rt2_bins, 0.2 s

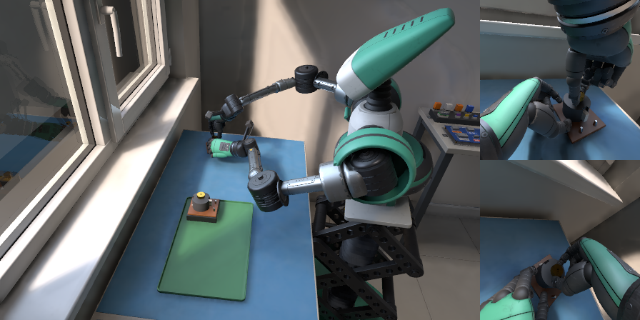R 621 -217 56, 1 0 -100, 79 -61 1, 10, tips 13 29 124, 15 63 124, 7 45 63, -10 41 57, -22 41 51. L 604 -181 25, 41 -60 -69, -91 -33 -25, 23, tips 17 -21 124, 15 -74 126, 6 -44 74, -10 -40 66, -21 -39 60. Base. Camera 194 963 835, 21 -79 -58, -96 -29 4

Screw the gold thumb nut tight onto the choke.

0 128 127 128 129 127 39 255 129 129 128 128 128 128 128 128 128 128 128 128 128 128 128 128 128 128 128 128 128 153 128 128 128 128 128 128 128 128 128 128 128 128 128 128 128 128 128 128
